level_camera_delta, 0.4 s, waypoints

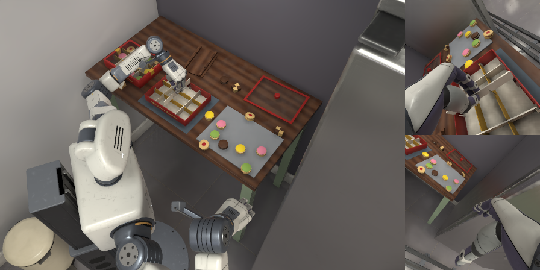R 54 903 312, 0 100 0, 58 0 81, 96, tips 15 -12 123, 21 106 124, 4 106 125, -13 107 122, -28 104 102. L -129 1161 1011, 6 100 -5, -77 8 63, 0, tips 15 -39 124, 23 -52 125, 7 -52 125, -10 -43 56, -22 -42 51. Base. Camera 1238, -1 83 55, 100 1 0

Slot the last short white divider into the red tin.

R500500500 L500509500t501491497i499504498m499504497r500501500l500500500 B500500500
